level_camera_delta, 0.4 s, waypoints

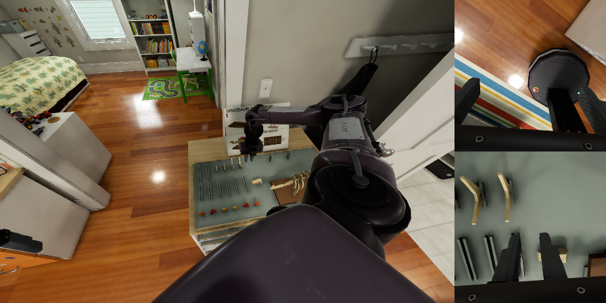R 118 644 517, 0 100 0, 98 0 18, 20. L -447 367 24, 0 100 0, 77 0 64, 110. Base. Head -40 48. Camera 1587, 0 75 67, 100 0 0

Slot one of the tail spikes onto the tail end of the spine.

R464535521500500500500 L500500500500500500500 B500500500 E500500
